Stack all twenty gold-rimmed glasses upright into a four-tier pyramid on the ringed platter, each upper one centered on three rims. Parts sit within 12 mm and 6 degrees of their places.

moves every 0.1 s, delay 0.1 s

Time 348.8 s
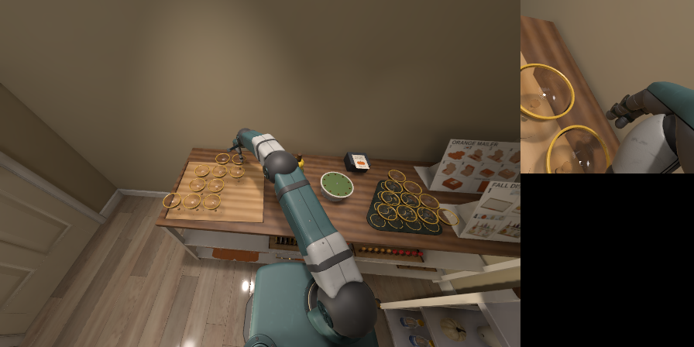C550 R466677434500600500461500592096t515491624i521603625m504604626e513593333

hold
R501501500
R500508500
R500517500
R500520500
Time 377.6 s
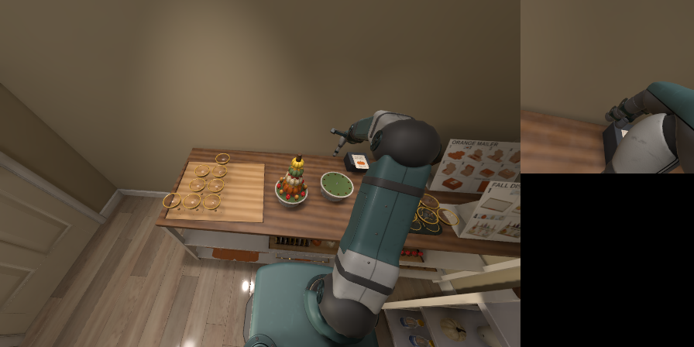C550 R592648421486599511551498586096t515491624i521601626m504603626e563555315

R451503529499488498500
R450503527499488498500
R448503524500488498500
R447503521500488497500
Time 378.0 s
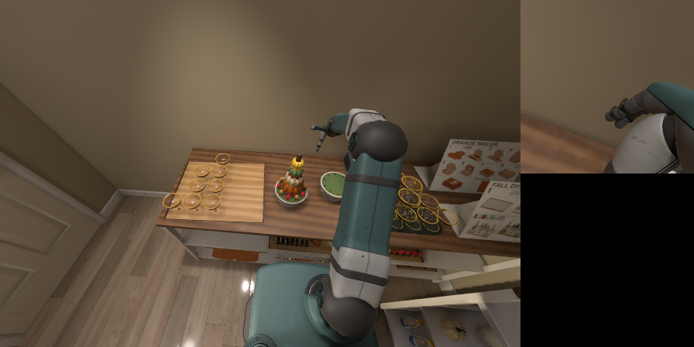C550 R570649432488599507534498594096t515491624i521601626m504603626e556560322

R445502517500487497500
R444503513499487497500
R444503509499488498500
R443503505500488498500
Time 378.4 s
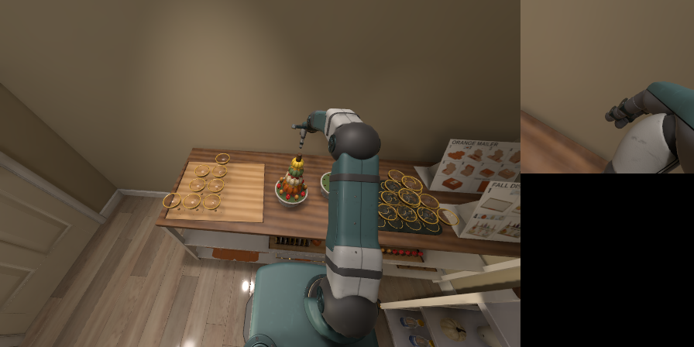C550 R547651437492600503515498599096t515491624i521601626m504603626e548564326

R443503500500488498500
R443503496500488497500
R444503492500488497500
R444503488500488497500
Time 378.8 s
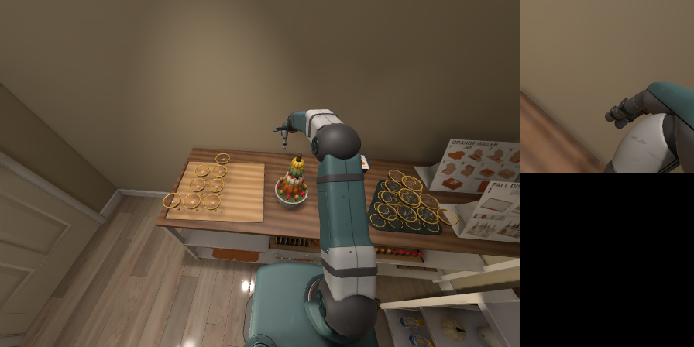C550 R523652436495600502497498600096t515491624i521601626m504603626e538564326

R445503483500488498500
R446503480500488498500
R447502477500488498500
R448503474500488498500
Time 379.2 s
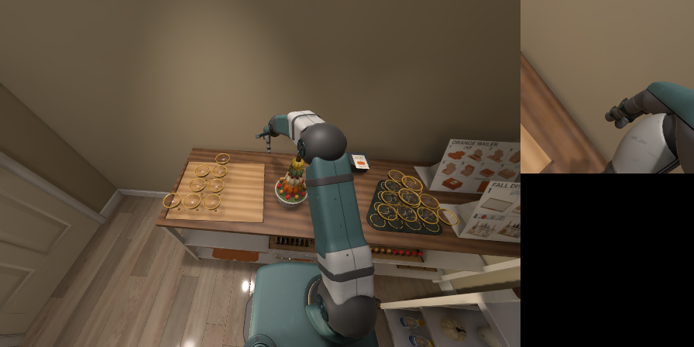C550 R498654426499600502476498597096t515491624i521601626m504603626e530562322

R450502472500488498500
R451502470500488498500
R452503468500488498500
R452502468500488498500
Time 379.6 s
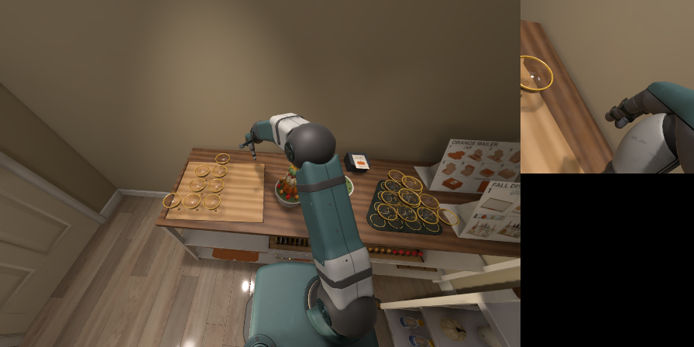C550 R480655415502600502461498592096t515491624i521601626m504603626e522558317

R453502467500488498500
R453503467501488498500
R453504468501488498500
R453507468500488498500
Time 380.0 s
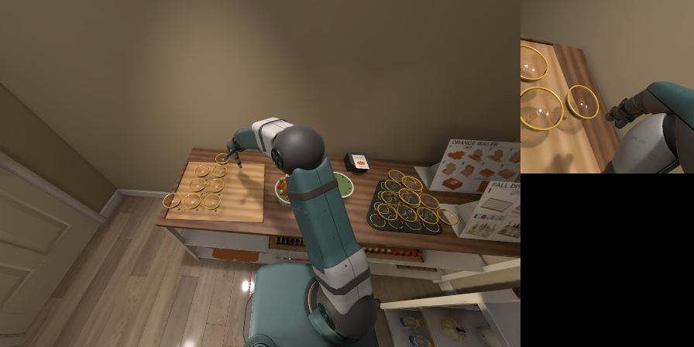C550 R461656401504600504445499583096t515491624i521601626m504603626e514556312

R454513468500488498500
R457521470501489499500
R464531474501491499500
R472538480500493499500
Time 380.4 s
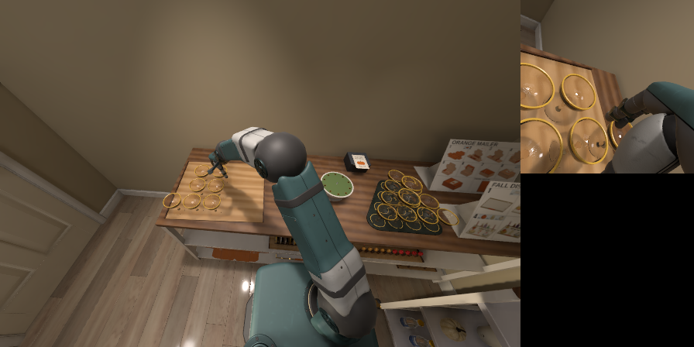C550 R444665389506600506432500573096t515491624i521601626m504603626e506560310

R482536488500496500500
R492528494500498500500
R498515498
hold
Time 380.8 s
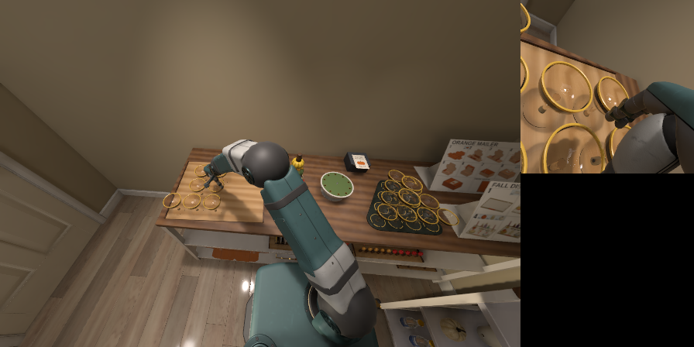C550 R439677385507600506429501570096t515491624i521601626m504603626e501567312

hold
hold
R500509500
R500517500
R500520500
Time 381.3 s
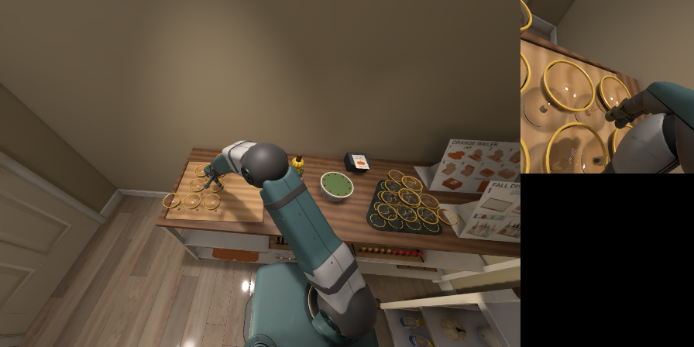C550 R439680385506600506429500570096t515491624i521601626m504603626e500569314

R500517500
R500511500
hold
hold
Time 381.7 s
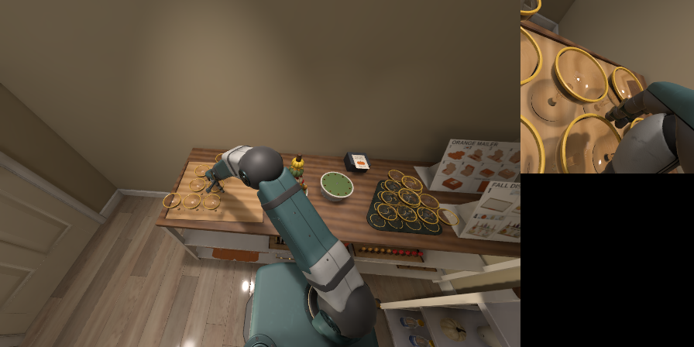C550 R439686385506600506429500570096t515491624i521601626m504603626e499572315

hold
Rt500505501i500498500m500496500
Ri500498500
Rt500505500i500499499
Rm500496500
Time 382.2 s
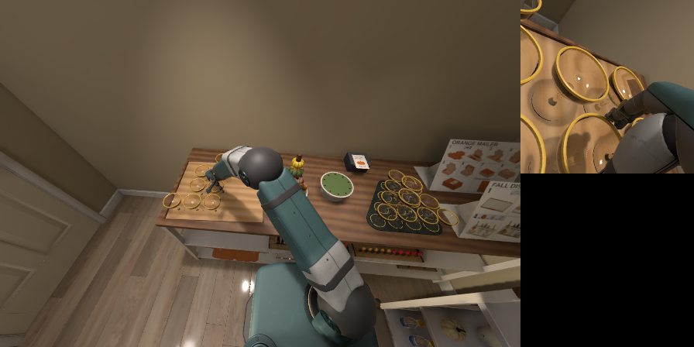C550 R439685385506600506429500570089t515495625i521596627m504600626e499572315

Ri500508498m500496500
Rt500498500m500496500
Rt500494499m500496500
Rm500496500
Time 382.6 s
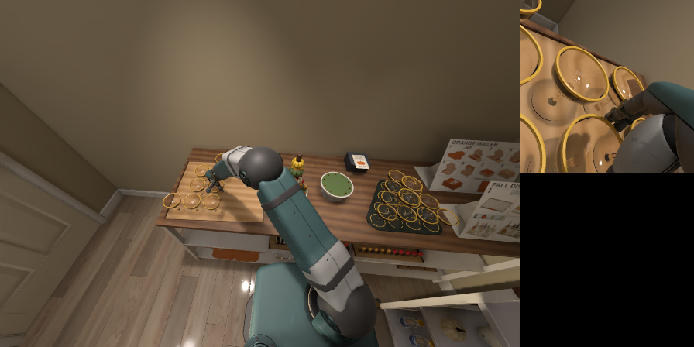C550 R439685385506600506429500570090t515494625i521603625m504595626e499572315

Rm500496500
Rm500496500
Rm500495500
hold
Rt500504501i500498501m500500499
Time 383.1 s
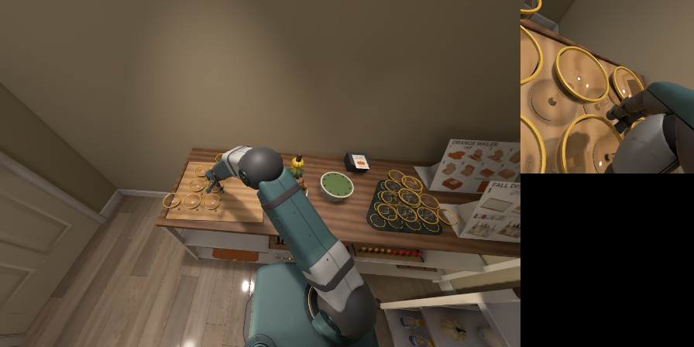C550 R439685385506600506429500570090t515492624i521603625m504590626e499572315

Rt500511503i500494502m500499500
Rt500518503i500489503m500496500
Rt500519502i500489503m500494500
Rt500515501m500492499
